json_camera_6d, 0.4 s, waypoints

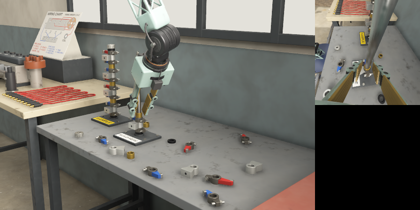R -69 17 1473, -26 66 70, 89 -12 44, 42. Camera 1227, -1 -97 -26
{"arm": {"position": [-0.069, 0.017, 1.473], "rotation": [-0.378, -0.737, 0.560, 0.890, -0.122, 0.439], "gripper": 0.042}}

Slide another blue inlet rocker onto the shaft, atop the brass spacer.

{"arm": {"position": [-0.063, -0.005, 1.454], "rotation": [-0.378, -0.737, 0.560, 0.890, -0.121, 0.440], "gripper": 0.042}}
